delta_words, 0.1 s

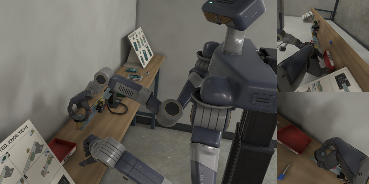R -234 589 929, 0 100 0, -97 0 25, 43, tips 15 17 124, 24 76 125, 6 75 125, -10 42 56, -22 42 51. L -162 607 678, -69 71 18, -23 2 -97, 20, tips 15 -22 124, 15 -71 125, 7 -44 74, -10 -40 66, -21 -39 59. Base. Camera 721, 2 44 90, 100 -5 0

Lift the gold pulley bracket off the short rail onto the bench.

R up 21 tipaway 0 close 15t502521496i499488498m499489497r500500500l501499501 L right 0 open 1t500500500i500500500l499500500
